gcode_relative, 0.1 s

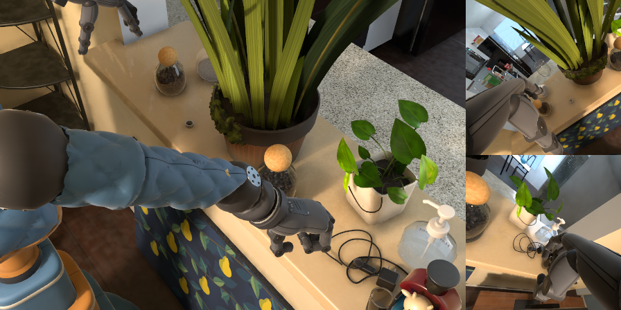R 403 -589 136, 1 -15 -99, 92 -38 6, 18, tips 17 22 108, 26 71 109, 6 44 75, -13 40 66. L 363 -47 285, 0 0 -100, -100 0 0, 96, tips 17 13 122, 29 -106 123, 6 -107 125, -18 -107 121. Camera 36 -866 833, 42 54 -73, 78 -62 0

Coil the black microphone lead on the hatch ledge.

M2
